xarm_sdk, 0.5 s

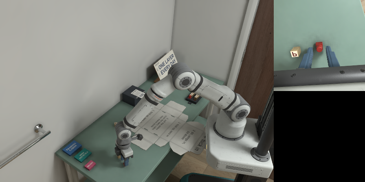R 587 251 36, -1 0 -100, -63 78 0, 31. Base. Camera 365 1089 1123, 15 -79 -59, -98 -19 1
arm.set_servo_cartesian([587.2, 250.6, 35.7, 179.8, -0.5, -140.9])
arm.set_gripper_position(242)
base.move(0.0, 0.0, 0.0)

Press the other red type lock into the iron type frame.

arm.set_servo_cartesian([587.1, 250.4, 29.2, 179.8, -0.5, -140.8])
arm.set_gripper_position(2)
base.move(-0.1, 0.0, 0.0)
